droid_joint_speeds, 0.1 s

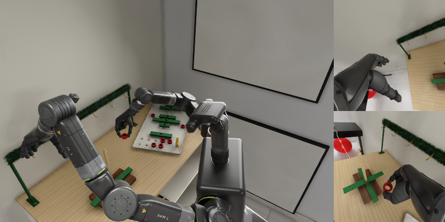R joints 97 57 -62 105 93 -73 44, 506 -176 246, -10 41 -91, 97 25 0, 14, tips 15 27 124, 15 66 125, 7 45 63, -10 43 56, -22 41 51. L joints 126 15 -47 43 53 -110 18, 594 202 479, 0 0 -100, -100 0 0, 96, tips 15 12 123, 21 -106 124, 4 -106 125, -13 -107 122, -28 -104 102. Torso joints 215. Base. Camera 90 654 1031, 18 -79 -58, -98 -21 -2

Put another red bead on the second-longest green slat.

[0.51, -0.56, -0.27, -0.13, -0.33, -0.17, 0.85, 1.00, 0.000, 0.000, 0.000, 0.000, 0.000, 0.000, 0.000, 0.000, 0.000, 0.000, 0.000, 0.000, 0.000, 0.000, 0.000, -0.01, 0.01, 0.00, 0.03, 0.00, -0.01, 0.01, 0.00, 0.000, 0.000, 0.000, 0.000, 0.000, 0.000, 0.000, 0.000, 0.000, 0.000, 0.000, 0.000, 0.000, 0.000, 0.000, 0.003, 0.000, 0.000, 0.00]
